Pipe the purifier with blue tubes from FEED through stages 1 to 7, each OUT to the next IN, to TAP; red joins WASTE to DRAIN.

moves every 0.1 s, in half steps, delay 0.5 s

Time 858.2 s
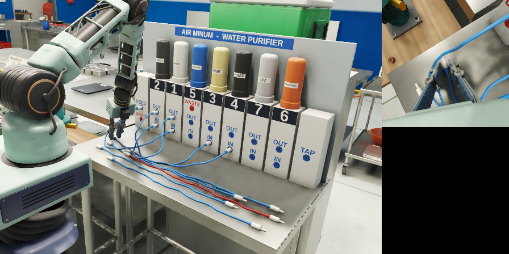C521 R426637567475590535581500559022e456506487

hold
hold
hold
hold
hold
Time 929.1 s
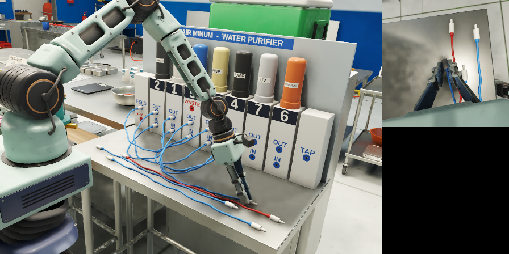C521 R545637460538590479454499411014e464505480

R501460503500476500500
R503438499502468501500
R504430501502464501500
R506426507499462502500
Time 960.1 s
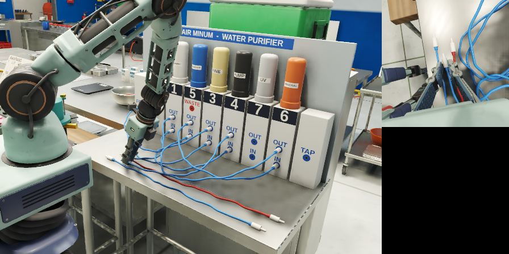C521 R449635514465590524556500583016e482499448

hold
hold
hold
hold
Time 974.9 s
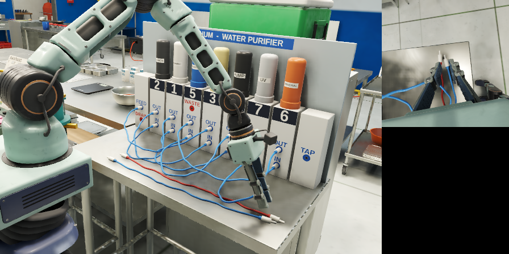C521 R554626440537590479452500412023e470497467

R512532492
R512536492
R507528494
R503514499
R501504498
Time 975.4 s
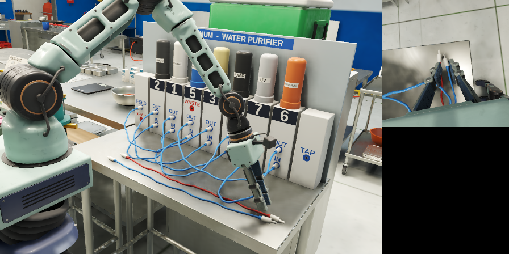C521 R554628440537591479452500412023e471498467

R495498492
R491498484
R494500487
R495504496
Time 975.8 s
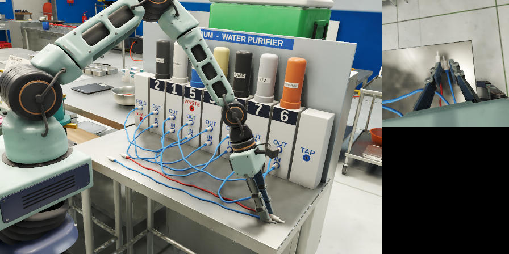C521 R556634438537591479452499412023e476502466

R495512502
R490520503
R489520502
hold
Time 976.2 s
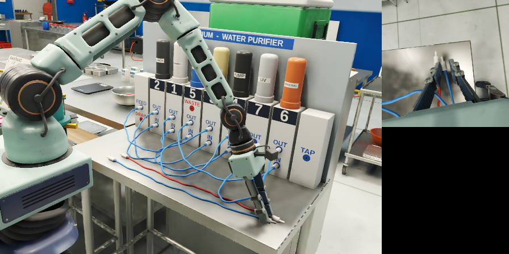C521 R555634437537590479452500412023e476502464

hold
hold
R502500501500504500500
R502500501500508500500
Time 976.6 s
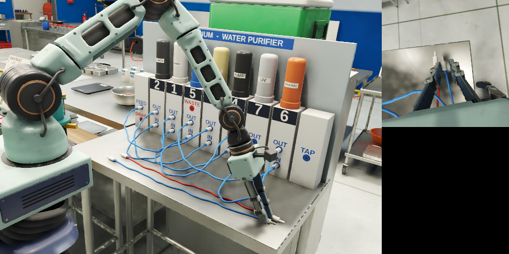C521 R554636436537591480452500412023e477502464

R499502502500508500500
R499502502500508500500
hold
hold
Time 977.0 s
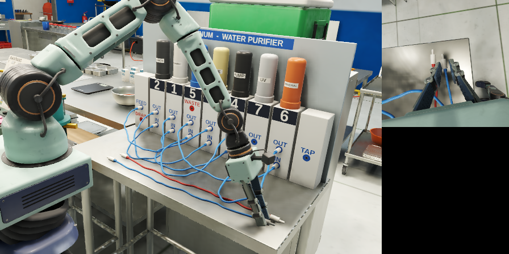C521 R553637437537591479452500412023e477503465

hold
R500500500500500500477
hold
hold
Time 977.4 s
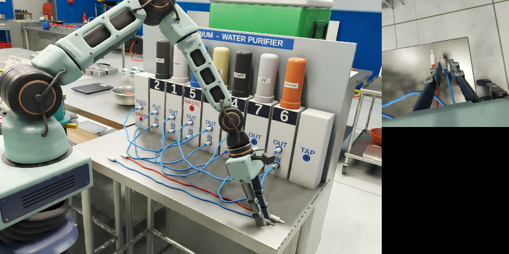C521 R553637437536591477447500415023e476504467

hold
hold
hold
hold
hold
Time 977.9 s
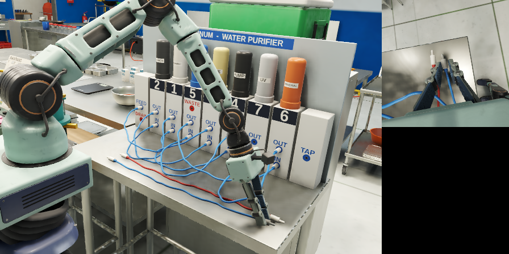C521 R553637437536591477447500415015e476505468

R504474506
R509446514
R517426522500498500500
R524420531500494500500
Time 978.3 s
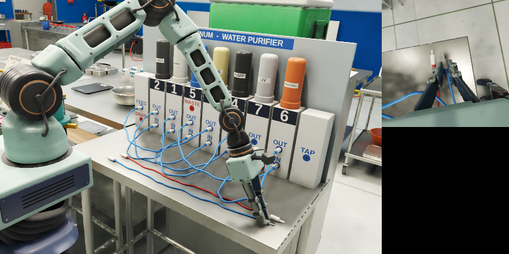C521 R553637437536591477447500415013e476505468

R532418538500490500500
R536418544498486499500
R541418550498484499500
R539422549500484500500
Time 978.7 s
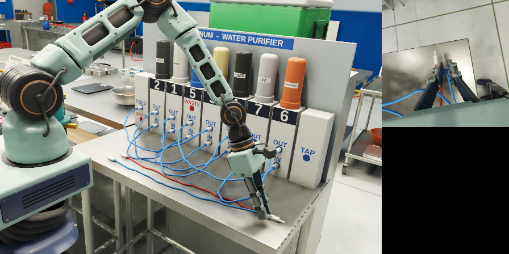C521 R554632438536591477447500415013e473502469

R538440545500478500500
R534458539500472500500
R527478530500468500500
R520488521501464498500
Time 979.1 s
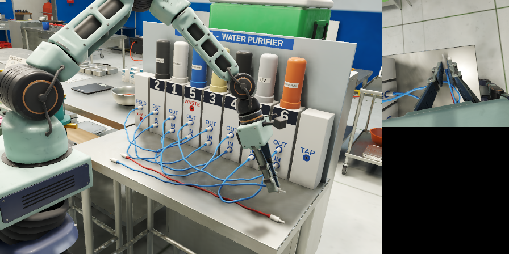C521 R561614446538590480453500412013e467495469

R517494517503462499500
R517496517502464501500
R519498518500464500500
R518500520500462500500
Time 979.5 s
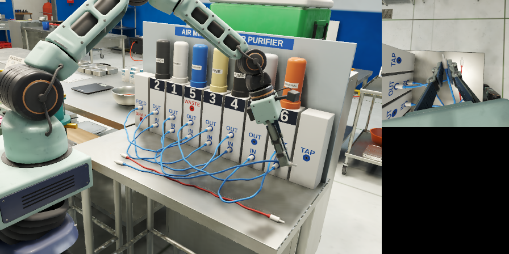C521 R569601456540591485468499405013e465492466

R518500520502462501500
R519500518502462501500
R519500518500462500500
R519502518500462500500
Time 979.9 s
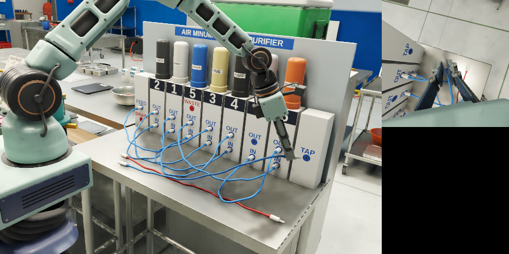C521 R573599460542591497494499400013e469489458

R519502518500464500500
R521504519500464500500
R520506521502462501500
R521506519502462501500
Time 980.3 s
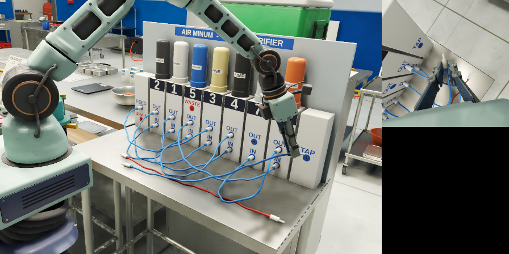C521 R577599465541591509522500402013e474489448

R519506516500464500500
R517508517500464500500
R517510517501466498500
R516514515501472498500
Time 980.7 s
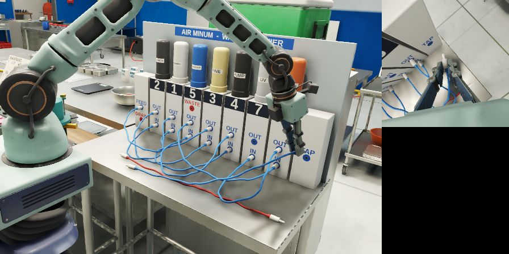C521 R581599468538591518545499411013e480492440

R516526519500484500500
R517536522
R517542524
R515536517
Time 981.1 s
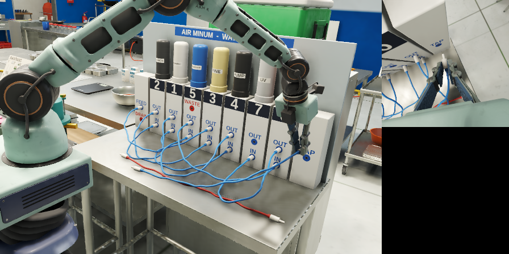C521 R585601473530591529570500429013e487499434

R509522510
hold
hold
hold
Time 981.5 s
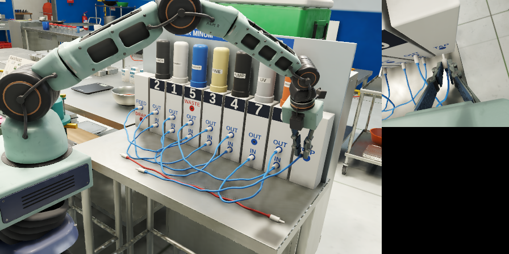C521 R589606477525591533579500439013e492508434

R503506503500496500500
R505508508
R505508508500496500500
R506504507500498500500
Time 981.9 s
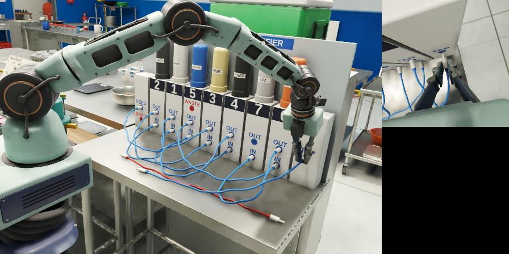C521 R591612479526591533579500439013e494513436

R504504506
R504504506
R504500506
R503500508
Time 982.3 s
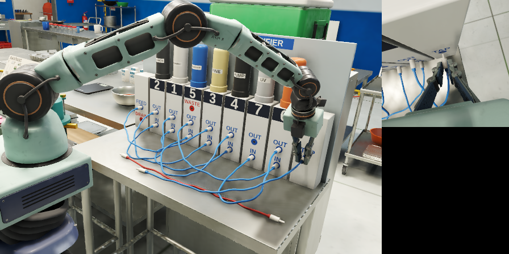C521 R591612480525591533580500440013e495514436

R505500510
R504500512503500499500
R506500513
R507500516
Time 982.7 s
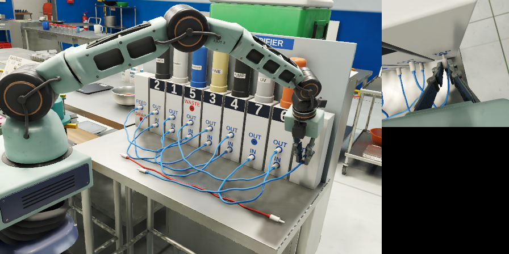C521 R592613481525591533580500441013e496516437

hold
hold
hold
R505498519503498497500
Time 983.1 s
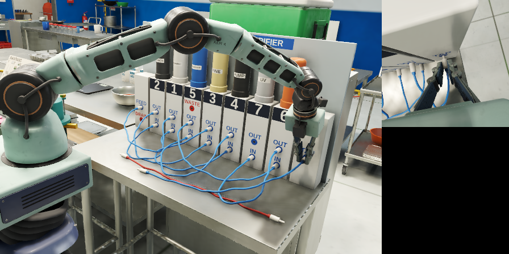C521 R593613482525591533580500440013e496517437

R509498527
R512496535506498496500
R514496542508498495500
R516494547509496493500
R516494551509496493500
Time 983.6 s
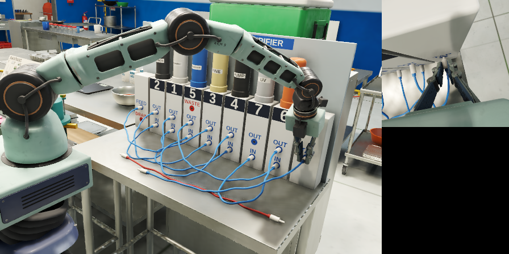C521 R593613483525591533580500440013e496518438

R515492549
R514492546
R511494537508498497500
R508496524505498498500
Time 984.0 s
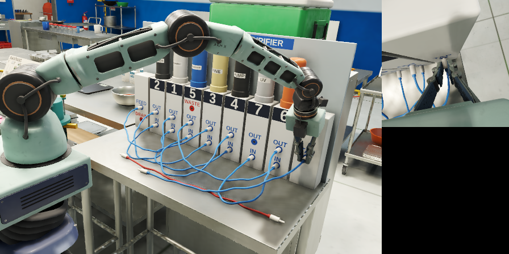C521 R594613483526591534580500440013e497519438

R502498511503498499500
R497500501500498500500
R497500501
R497500501
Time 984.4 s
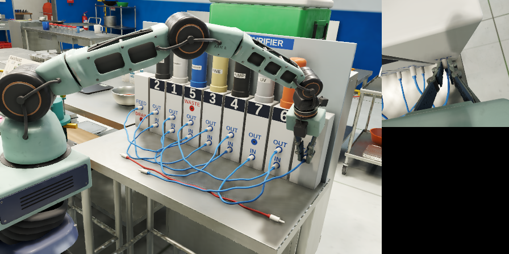C521 R594613484526591534580499440013e497520439

hold
hold
R497500501502498501513
hold
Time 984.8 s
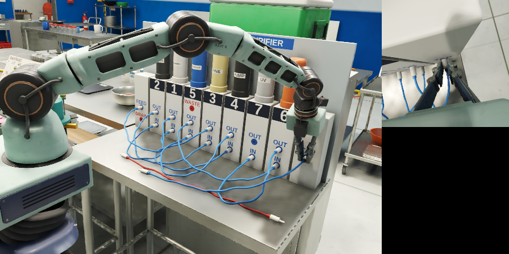C521 R594613484525591533580500440013e497519439

R500500500
hold
R497488497
R491462490
R481446484498498499496
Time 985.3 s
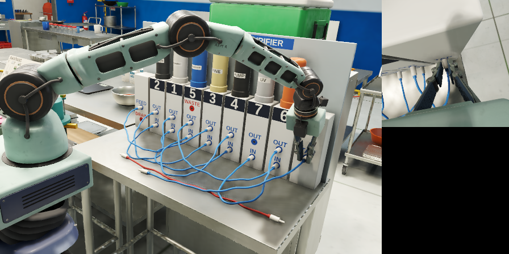C521 R594613484525591534580500441016e497519438

R467444481500494500500
R446460483499484502500
R422474487499470502500
R404490493499462502500
